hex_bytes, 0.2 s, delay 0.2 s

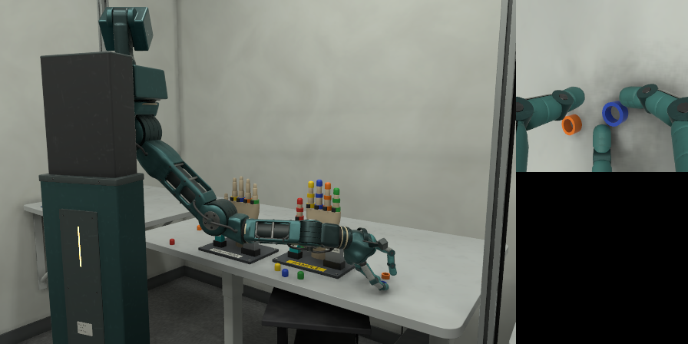R 336 435 1068, 64 76 9, -76 64 -11, 38, tips 0 -28 152, 24 14 152, -24 14 152. Base. Camera 459, 0 14 99, 100 0 0

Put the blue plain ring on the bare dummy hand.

800800800800800800CA08008408017D17EB7FE82E7EC7FF800800800
